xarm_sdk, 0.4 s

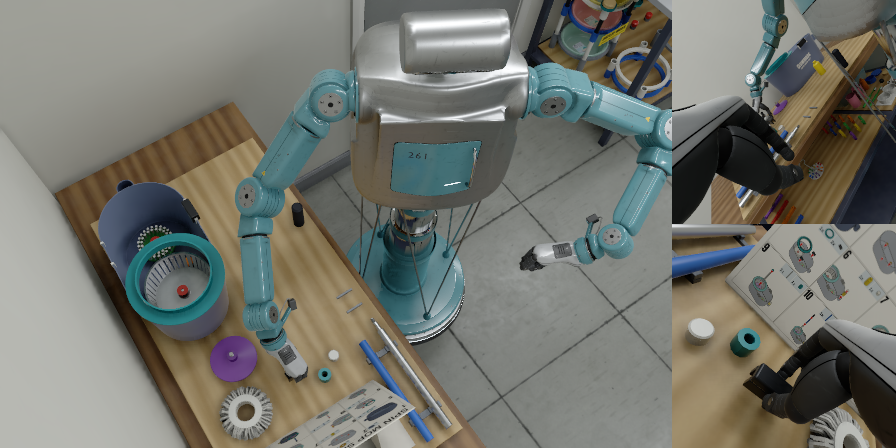R 510 -345 62, 0 -1 -100, 82 57 -1, 8, tips 15 29 124, 16 60 126, 6 44 66. L 300 241 208, 1 -34 -94, -7 94 -34, 2, tips 15 -34 124, 16 -59 125, 6 -44 74. Base. Camera 979 -224 1775, -46 -1 -89, 2 100 -2
right.set_servo_cartesian([510.2, -344.9, 61.7, -179.7, 0.3, 124.4])
right.set_gripper_position(73)
right.move_thumb(15.3, 29.0, 124.4)
right.move_index(15.7, 60.2, 125.9)
right.move_middle(6.4, 44.1, 66.0)
left.set_servo_cartesian([300.1, 241.4, 207.9, -160.3, -0.6, -175.9])
left.set_gripper_position(18)
left.move_thumb(15.0, -34.3, 124.3)
left.move_index(15.7, -58.9, 125.3)
left.move_middle(6.2, -43.7, 74.1)
base.move(0.0, 0.0, 0.0)

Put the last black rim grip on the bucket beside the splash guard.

right.set_servo_cartesian([468.0, -366.0, 97.6, -179.4, 0.2, 100.1])
right.set_gripper_position(0)
right.move_thumb(16.4, 45.5, 119.6)
right.move_index(18.0, 44.0, 120.1)
right.move_middle(6.4, 44.2, 63.4)
left.set_servo_cartesian([299.7, 241.3, 208.0, -160.4, -0.6, -175.9])
left.set_gripper_position(21)
left.move_thumb(15.3, -34.7, 124.2)
left.move_index(15.5, -59.3, 125.4)
left.move_middle(6.2, -43.6, 73.7)
